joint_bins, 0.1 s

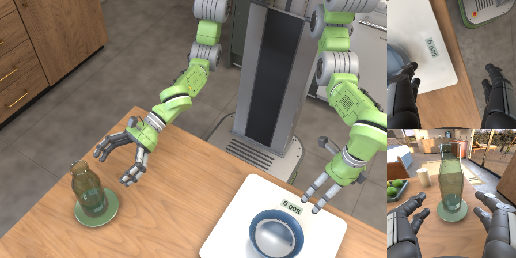R joints -15 9 1 102 130 58 -72, 684 -146 125, 92 -20 -34, -21 -98 0, 95, tips 19 -57 146, 18 54 147, -18 55 147, -18 -55 147. L joints 29 -27 93 49 119 155 67, 426 366 118, 3 -7 -100, -93 36 -5, 126, tips 18 74 147, 18 -74 147, -18 -74 147, -18 74 147. Torso joints 633. Camera 1019 326 960, -53 -34 -78, -54 84 0

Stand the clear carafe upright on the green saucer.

127 126 129 130 127 129 128 227 128 125 128 128 131 128 128 130 128 128 126 128 128 128 128 128 128 128 128 255 128 128 128 128 128 128 128 128 128 128 128 128 128
